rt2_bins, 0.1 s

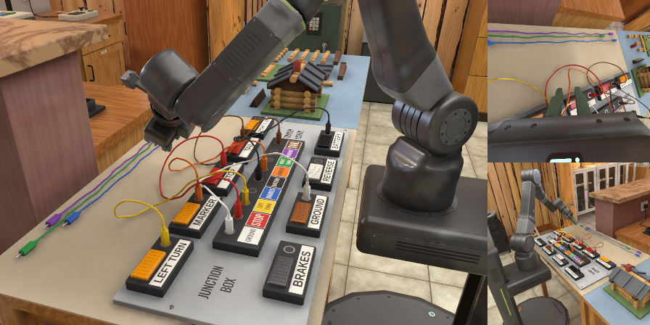R 563 143 162, 33 -56 -76, -21 -83 52, 21. Base. Camera 181 868 532, 26 -85 -46, -95 -30 0

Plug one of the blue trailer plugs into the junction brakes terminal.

0 137 107 128 119 145 141 205 128 128 128
